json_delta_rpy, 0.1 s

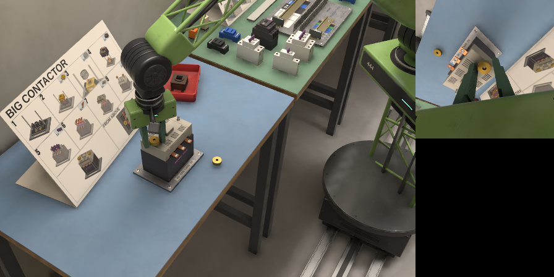R 982 160 127, 0 0 -100, 100 9 0, 32. Base. Camera 1154 1017 1024, -24 -66 -71, -94 34 1

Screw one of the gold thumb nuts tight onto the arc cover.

{"arm": {"position": {"x": 0.0, "y": 0.0, "z": -0.6}, "rotation": {"roll": 0.0, "pitch": 0.0, "yaw": 8.9}}}
